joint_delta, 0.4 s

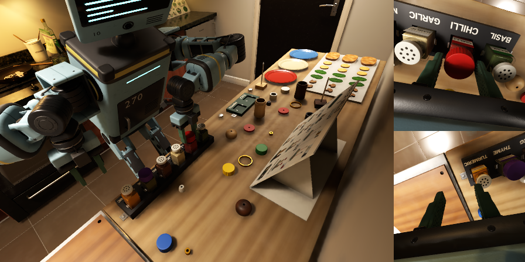R joints 111 84 -64 131 -76 105 -122, 340 -375 1037, 0 1 -100, 16 99 1, 48. L joints 122 11 -95 109 -86 84 -83, 384 -24 942, 1 0 -100, 0 100 0, 53. Torso joints 415. Base. Camera 843 -455 1479, -53 56 -64, 77 62 -10

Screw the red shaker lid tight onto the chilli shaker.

R503500502500502502501500 L512500492499511490982500 T499
